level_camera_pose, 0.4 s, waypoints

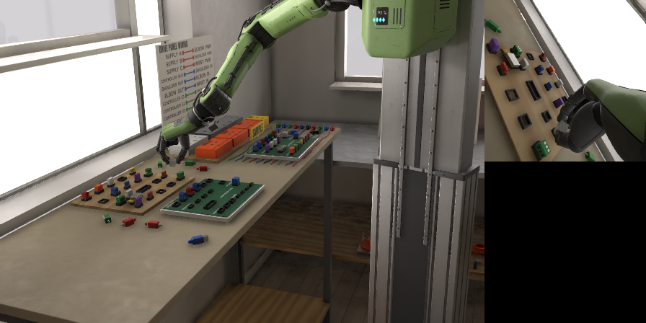R -223 469 1543, -18 95 25, -98 -16 -9, 14, tips 15 30 124, 24 60 125, 6 59 125, -10 42 56. Base. Camera 545, -1 30 95, 100 4 0
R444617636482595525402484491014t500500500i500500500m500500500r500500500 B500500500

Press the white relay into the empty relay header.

R449618629485597519412496452000t502516495i499492497m500492496
